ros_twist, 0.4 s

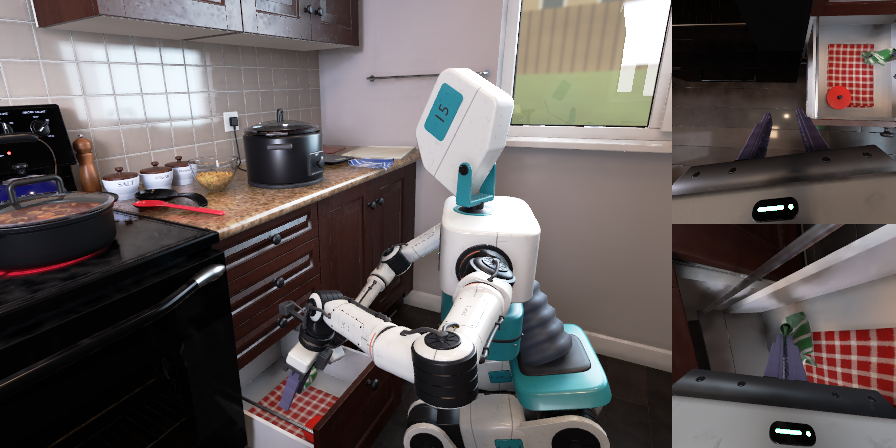R 572 -148 324, 55 -39 -74, -57 47 -67, 4. L 443 341 580, 37 -5 -93, -13 -99 0, 45. Base. Camera 116 1051 1226, 27 -91 -31, -96 -27 -3

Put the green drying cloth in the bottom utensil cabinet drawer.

right_twist: {linear: {x: -0.049, y: 0.008, z: -0.047}, angular: {x: -0.02, y: 0.15, z: 0.16}}
right_gripper: {position: 0.000}
left_twist: {linear: {x: 0.000, y: 0.000, z: 0.000}, angular: {x: 0.00, y: 0.00, z: 0.00}}
left_gripper: {position: 0.045}
cmd_vel: {linear: {x: 0.000, y: 0.000}, angular: {z: 0.000}}
